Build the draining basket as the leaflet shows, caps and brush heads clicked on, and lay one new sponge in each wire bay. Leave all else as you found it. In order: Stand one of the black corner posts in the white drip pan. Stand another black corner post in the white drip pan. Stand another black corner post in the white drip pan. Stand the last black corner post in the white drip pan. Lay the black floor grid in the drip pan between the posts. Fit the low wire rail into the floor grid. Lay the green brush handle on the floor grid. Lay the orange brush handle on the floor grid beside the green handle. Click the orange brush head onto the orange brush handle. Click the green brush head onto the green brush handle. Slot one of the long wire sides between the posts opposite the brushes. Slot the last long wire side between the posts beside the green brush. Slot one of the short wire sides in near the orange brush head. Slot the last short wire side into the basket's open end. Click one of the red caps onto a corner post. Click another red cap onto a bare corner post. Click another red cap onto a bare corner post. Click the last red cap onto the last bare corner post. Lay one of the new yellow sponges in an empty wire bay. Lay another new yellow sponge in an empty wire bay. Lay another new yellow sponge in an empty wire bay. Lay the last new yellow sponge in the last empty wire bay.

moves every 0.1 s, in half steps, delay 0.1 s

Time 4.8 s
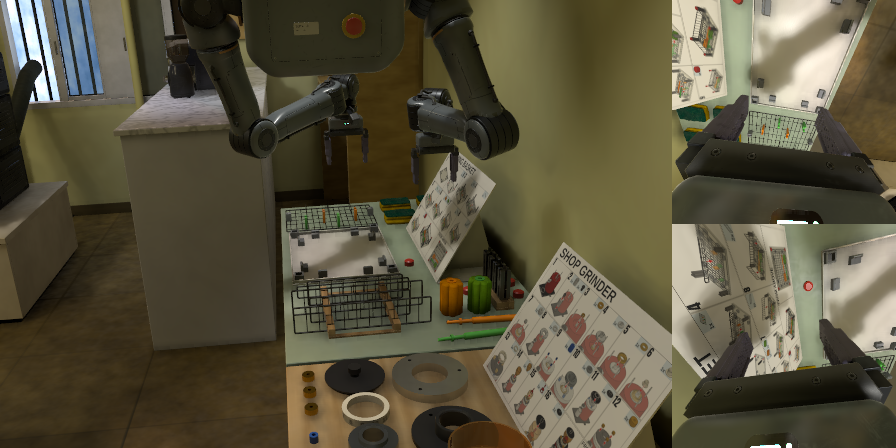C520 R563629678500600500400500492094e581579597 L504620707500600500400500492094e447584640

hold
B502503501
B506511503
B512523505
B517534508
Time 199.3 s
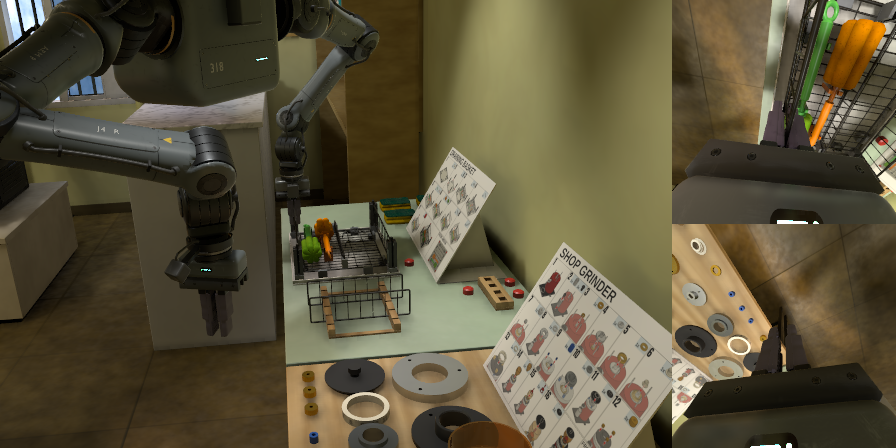C520 R447628477499600500402499520012e389534440 L464660692500600499600500509008e513533696

L500512500
L500512500
L500510500
L500506500
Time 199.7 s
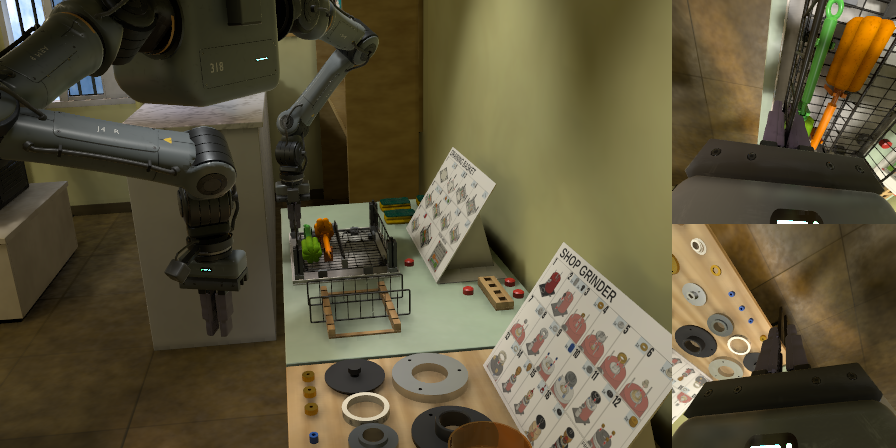C520 R447628477499600500402499520012e389534440 L464663692500600499600500509008e513535696

hold
hold
hold
L500514500
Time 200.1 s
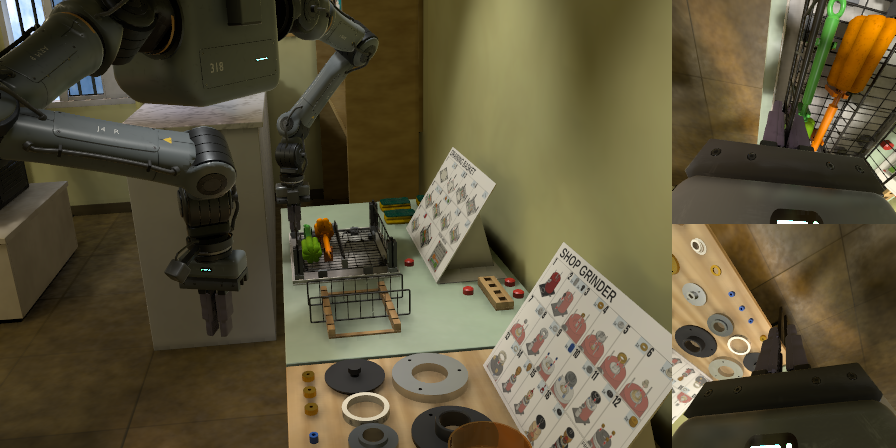C520 R447628477499600500402499520012e389534440 L464664692500600499600500509008e513536696

L500530500501500502500
L499538498
L500538500
L500538500
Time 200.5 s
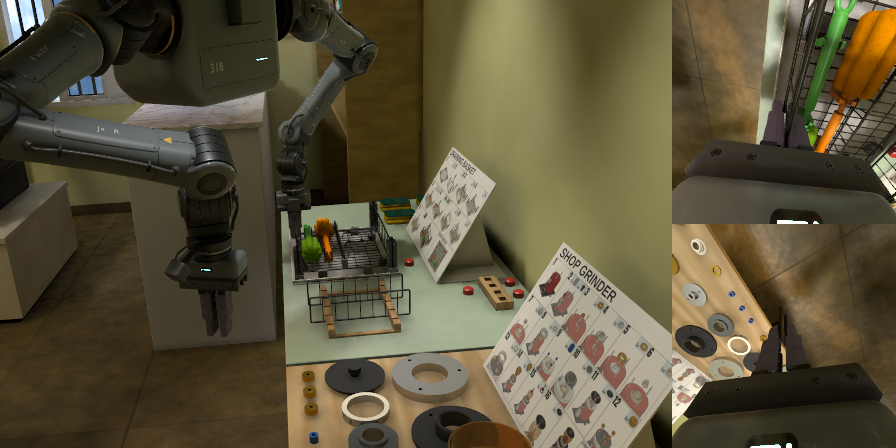C520 R447628477499600500402499520012e389534440 L464670692499600500600501509008e512540694

L501536502
L500526500
L500518500
L500512503
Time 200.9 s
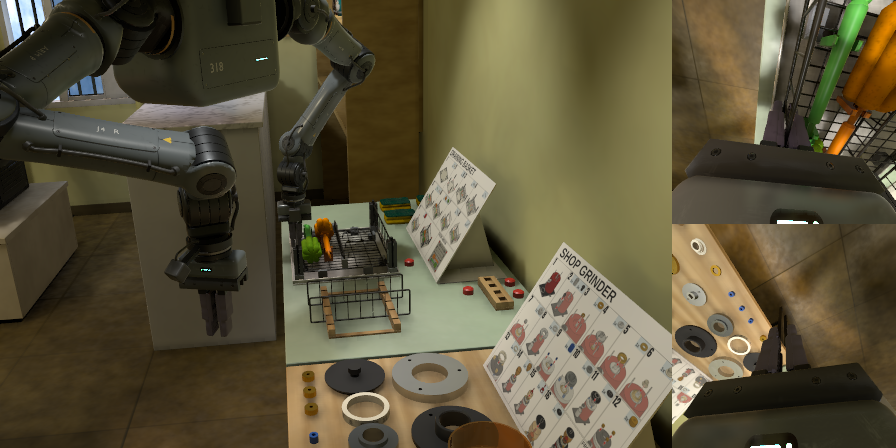C520 R447628477499600500402499520012e390534440 L464677692499600500600501509008e510547692

L500510500
hold
L502502499
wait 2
L500500500
L500500500501500502510
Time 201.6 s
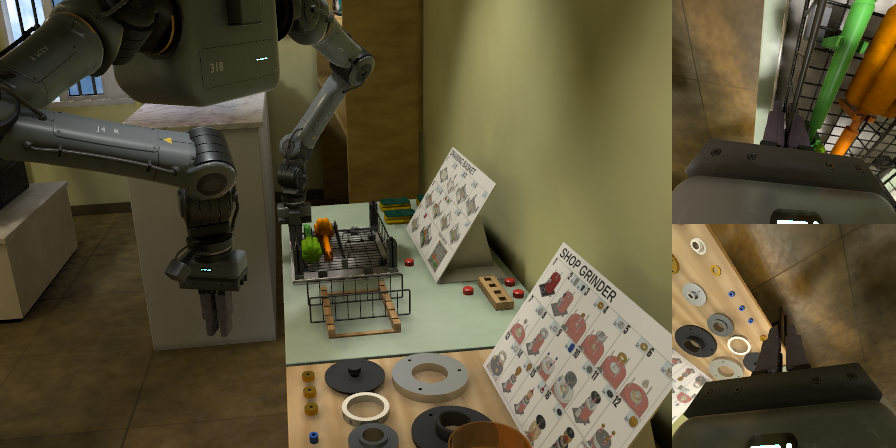C520 R447628477499600500402499520012e389534440 L464679692499600500600501509008e510548692

L500500500501500502506
hold
hold
L500496500
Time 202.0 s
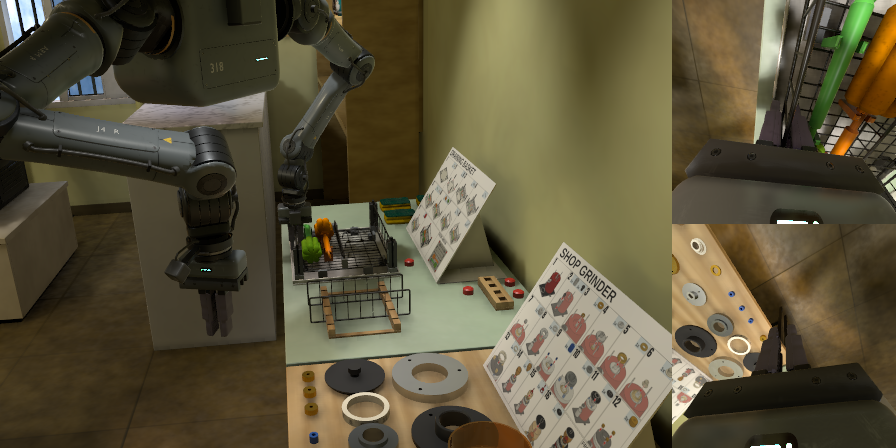C520 R447628477499600500402499520012e389534440 L464679692499600501600501509014e510548692

L500480500
L501464502
L501454502
L500450500
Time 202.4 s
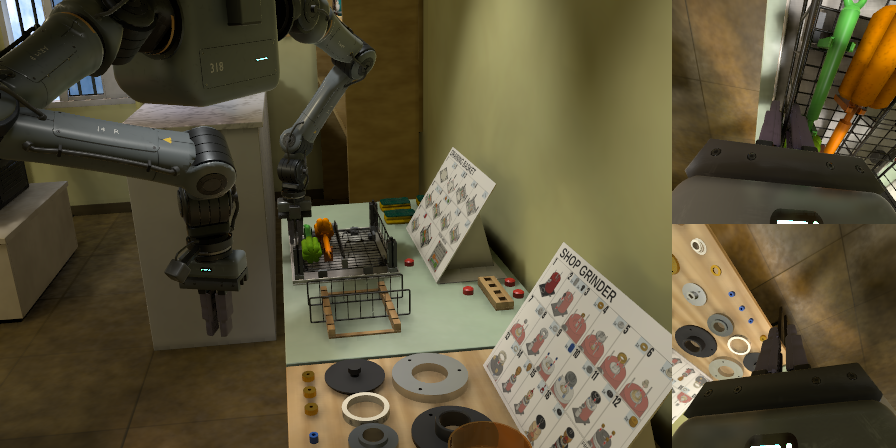C520 R447628477499600500402499520012e389534440 L464673692499600501600501509014e511544693

L498448501
L498446501499500498506
L500442500
L502442496500502500500
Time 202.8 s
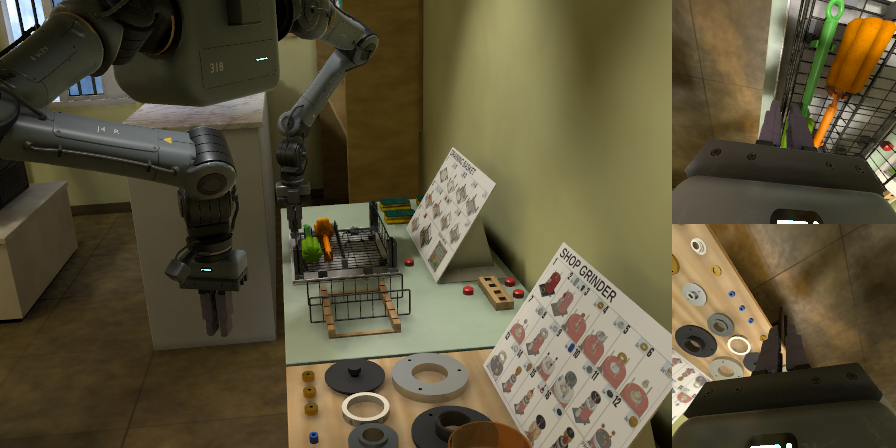C520 R447628477499600500402499520012e389534440 L464661692499600501600501509014e513535696

L513448469500518500500
L526460437500536500500
L538478414500548500500
L544494402498554501500
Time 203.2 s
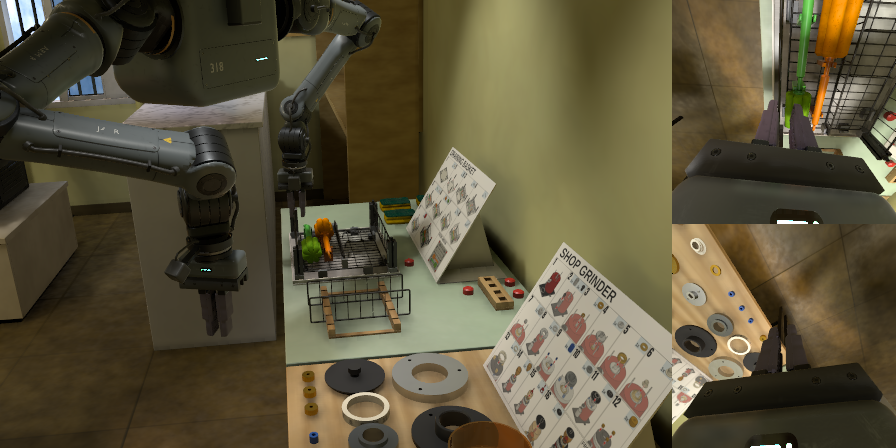C520 R447628477499600500402499520012e389534440 L468651683499600501599501490020e515524698

L544500399498558501500
L543500398500558500500
L543500398500558500500
L543502398499558498500
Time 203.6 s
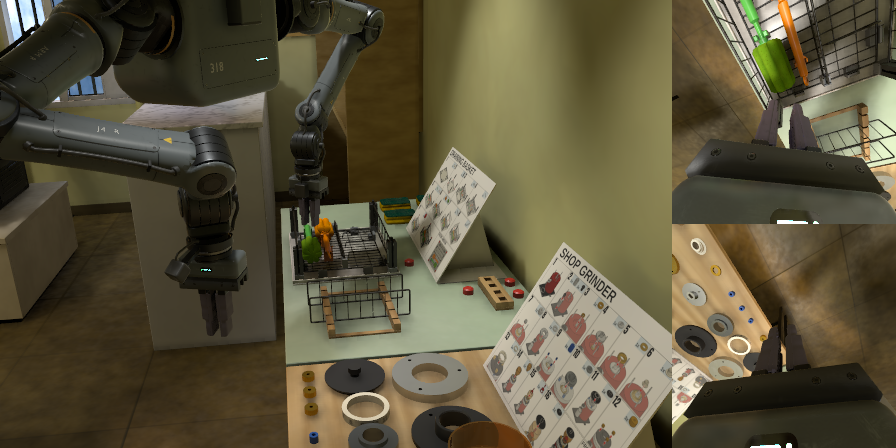C520 R447628477499600500402499520012e390534440 L478651660499600501585501448020e517523697

L544502399499558498500
L543500398498558501500e528538471
L544500399500558500500
L544500399500558500500
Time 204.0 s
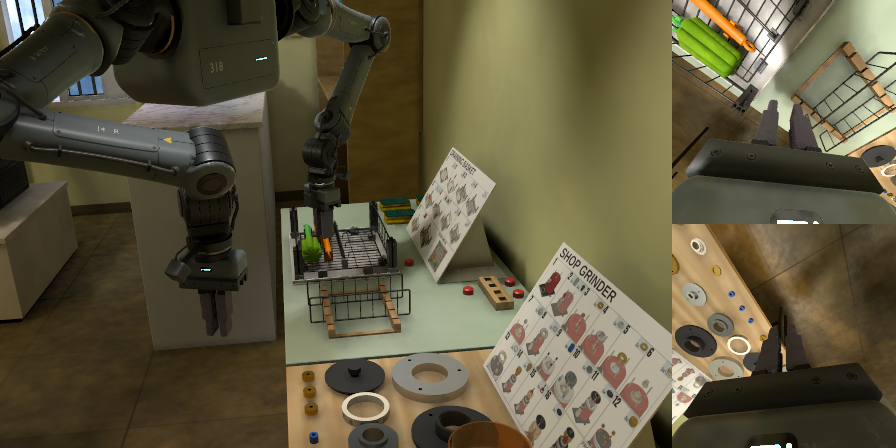C520 R447628477499600500402499520012e390534440 L488651637500600500554500416020e522531692

L539502400501558502500
L540506407500554500500
L530526436500538500500
L514548470501518502500
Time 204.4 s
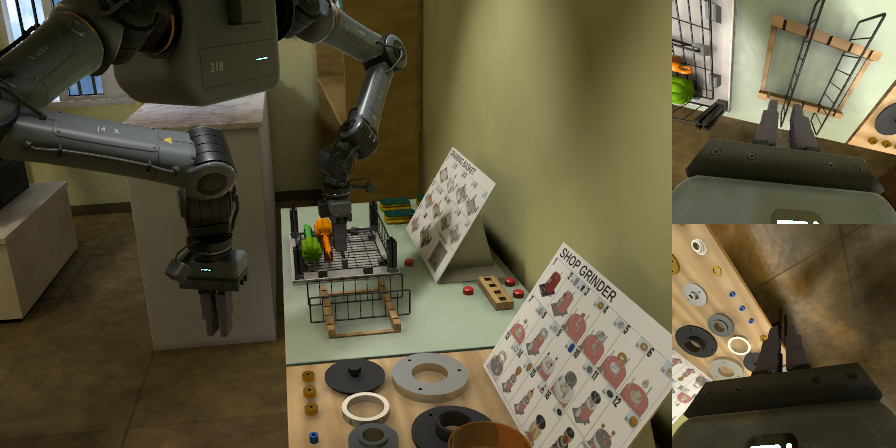C520 R448628477499600500402500520012e390534440 L497652616501600499515499401020e530544679

L502548490501506502500
L499538498500502500500
L500532500
L498526501
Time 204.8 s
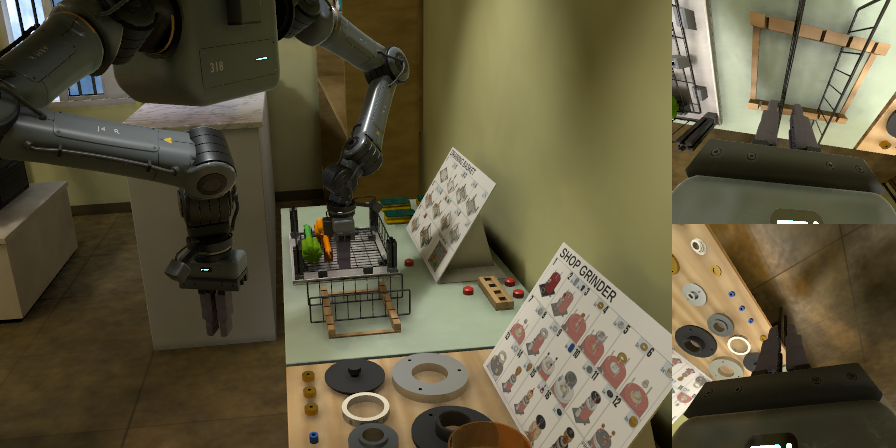C520 R447628477499600500402499520012e390534440 L498662613500600500509500400020e531551673

L498514501
L500504500
hold
hold
hold
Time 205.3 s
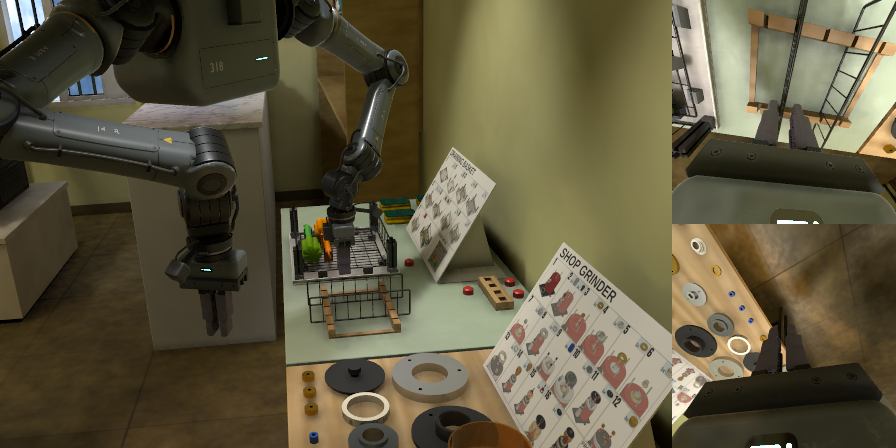C520 R447628477499600500402499520012e389534440 L498664613500600500509500400020e530553673

L500500500
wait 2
L500514500
L500528500
L499538498
L500544500
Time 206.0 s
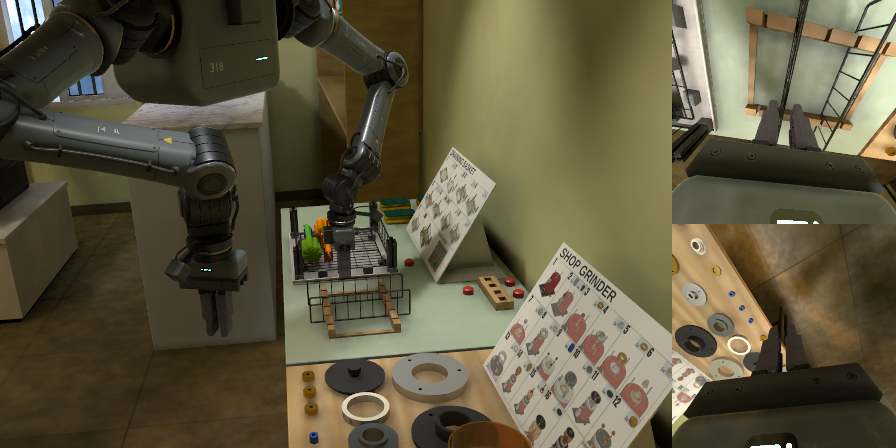C520 R447628477499600500402499520012e389534440 L498668613500600500509500400020e530554672

L498546501e499522480
L498548501
L502544499
L499538498
